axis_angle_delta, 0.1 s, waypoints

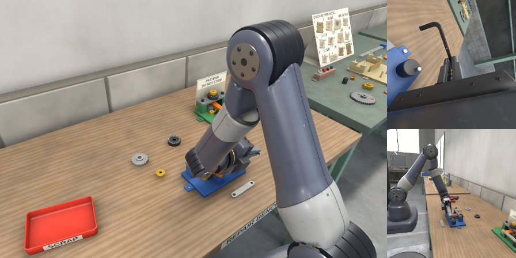R 395 -190 96, 0 -95 -30, -20 -29 93, 5. Base. Camera 14 365 641, 63 -51 -59, -60 -80 5

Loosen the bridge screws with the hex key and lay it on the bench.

position: -0.6 -0.6 -0.9; rotation: 0.62 -0.32 -0.72 13.4; gripper: 0.0
base: 0.0 0.1 0.0
